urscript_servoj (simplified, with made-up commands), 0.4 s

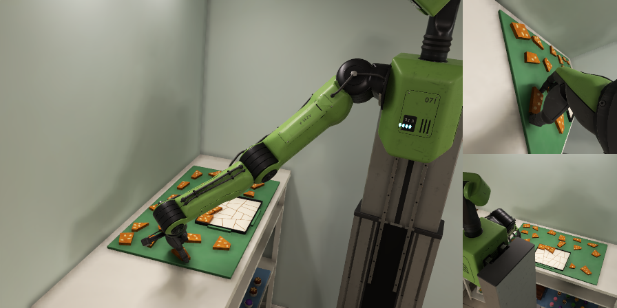R joints 27 35 39 -104 96, 328 -536 875, -32 26 -91, -66 -75 1, 38, tips 14 10 125, 15 83 126, 6 43 75, -10 40 66. Torso joints 856. Base. Camera 1271 61 1618, -84 -41 -36, -46 88 7
servoj([0.4656, 0.6068, 0.6808, -1.8084, 1.6826])
rq_move(154)
set_thumb([0.014, 0.010, 0.125])
set_index([0.015, 0.083, 0.126])
set_middle([0.006, 0.043, 0.075])
set_ring([-0.010, 0.040, 0.066])
set_torso([0.856])
set_base([0.000, 0.000, 0.0000])

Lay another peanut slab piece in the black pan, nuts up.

servoj([0.4620, 0.6086, 0.6866, -1.8124, 1.6824])
rq_move(199)
set_thumb([0.015, 0.016, 0.125])
set_index([0.015, 0.076, 0.126])
set_middle([0.006, 0.043, 0.072])
set_ring([-0.010, 0.040, 0.063])
set_base([0.000, 0.000, -0.0002])
